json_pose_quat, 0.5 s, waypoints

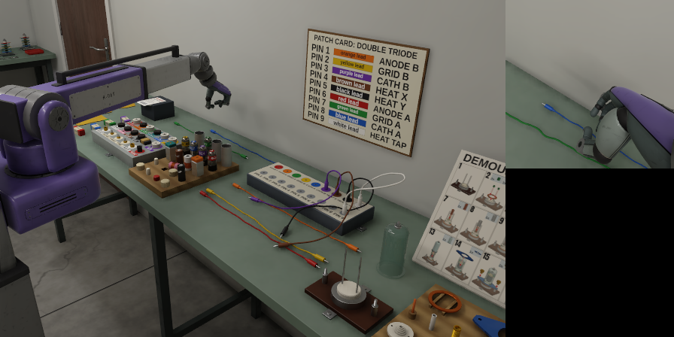R 841 159 142, -3 13 -99, 97 -23 -6, 7, tips 18 29 104, 18 66 105, 7 37 86, -8 31 78, -18 32 70. Base. Camera -412 -1027 708, 70 56 -43, 63 -78 1
{"arm": {"position": [0.841, 0.159, 0.142], "rotation": [0.062, -0.784, -0.617, -0.030], "gripper": 0.007, "thumb": [0.018, 0.029, 0.104], "index": [0.018, 0.066, 0.105], "middle": [0.007, 0.037, 0.086], "ring": [-0.008, 0.031, 0.078], "little": [-0.018, 0.032, 0.070]}, "base": [0.000, 0.000, 0.000]}

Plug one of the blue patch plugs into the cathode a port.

{"arm": {"position": [0.838, 0.157, 0.145], "rotation": [0.062, -0.784, -0.617, -0.032], "thumb": [0.017, 0.028, 0.104], "index": [0.018, 0.067, 0.105], "middle": [0.007, 0.036, 0.086]}, "base": [0.022, 0.017, 0.000]}
